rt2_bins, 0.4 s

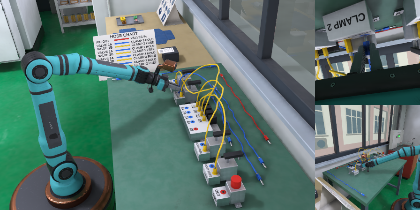R 586 486 78, 84 32 -44, -36 93 0, 11. Base. Camera 1058 -992 1001, -32 77 -55, 94 34 -7

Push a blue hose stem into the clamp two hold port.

0 128 128 111 128 128 128 255 128 128 128
